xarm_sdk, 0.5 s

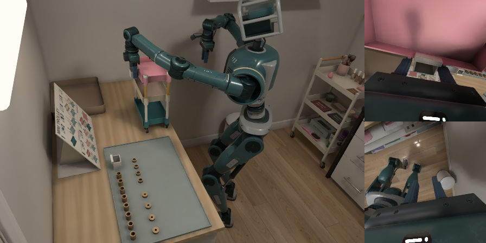R 303 -197 297, 1 0 -100, 48 -88 0, 34. L 620 148 319, 0 -3 -100, -58 82 -2, 62. Base. Camera 93 1391 1049, 15 -77 -61, -97 -24 7
right.set_servo_cartesian([302.6, -197.0, 296.8, 179.9, -0.6, 28.9])
right.set_gripper_position(264)
left.set_servo_cartesian([619.5, 148.4, 319.1, -178.8, -0.9, -144.8])
left.set_gripper_position(481)
base.move(0.0, 0.0, 0.0)

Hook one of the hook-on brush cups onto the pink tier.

right.set_servo_cartesian([302.5, -197.0, 297.0, 179.8, -0.6, 28.9])
left.set_servo_cartesian([620.4, 147.7, 319.2, -178.7, -0.8, -145.1])
left.set_gripper_position(373)
base.move(0.1, 0.1, 0.0)
